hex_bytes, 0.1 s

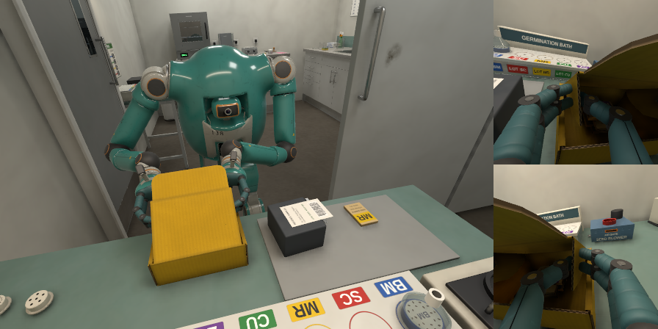R -239 389 420, 39 17 -90, -92 13 -37, 1, tips 0 -6 143, 12 12 146, -12 11 146. L -63 390 459, 3 18 -98, -99 -14 -5, 1, tips 0 7 143, 12 -12 146, -12 -10 146. Base. Camera 504, -3 51 86, 100 5 0

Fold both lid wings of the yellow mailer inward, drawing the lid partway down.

84780280D7E5765824FFF80080080080080080080080080084C80480F80A7617E2FFF800800800800800800800800800800800800
